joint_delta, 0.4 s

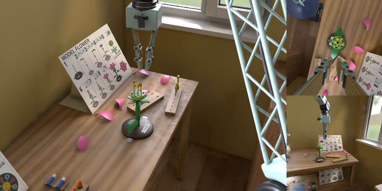R joints 40 29 95 0 56 -136, 614 -497 293, -1 0 -100, 99 11 -1, 16. Torso joints 31. Base. Camera 180 591 943, 31 -77 -57, -93 -38 1

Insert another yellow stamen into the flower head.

R575548442499510665504 B500500500
